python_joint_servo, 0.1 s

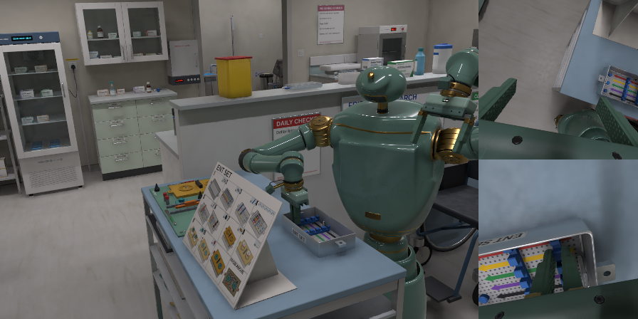R joints 77 46 -67 124 126 -128 -32, 416 -180 42, -6 3 -100, -49 -87 0, 11. L joints 143 58 -85 105 152 -121 73, 477 262 389, 41 -17 -90, -38 -93 1, 110. Torso joints 231. Base. Camera 1574 504 679, -75 -60 -29, -61 79 -5
right.servo_j([1.337, 0.803, -1.170, 2.164, 2.196, -2.226, -0.553])
right.gripper.move(0.011)
left.servo_j([2.500, 1.004, -1.476, 1.829, 2.645, -2.117, 1.266])
left.gripper.move(0.110)
torso.move(0.231)
base.move(0.000, 0.000, 0.000)

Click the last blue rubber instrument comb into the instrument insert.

right.servo_j([1.322, 0.801, -1.167, 2.159, 2.179, -2.221, -0.563])
right.gripper.move(0.000)
